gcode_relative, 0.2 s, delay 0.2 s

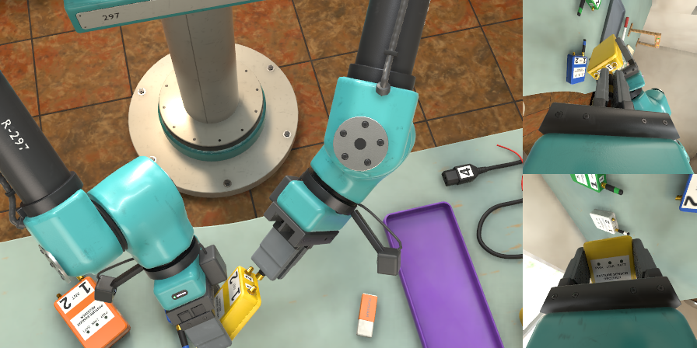R 766 -71 144, 67 26 -69, -73 4 -69, 65. L 722 14 212, 47 -70 -54, 15 -54 83, 8. Camera 872 -30 883, -36 8 -93, 21 98 0

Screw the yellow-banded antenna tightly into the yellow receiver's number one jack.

T1 G91 G1 X0.0 Y0.0 Z0.0 A0.0 B0.0 C0.0 S54.7
T2 G91 G1 X2.1 Y-1.8 Z-0.4 A0.2 B-0.2 C-0.2 S0.3
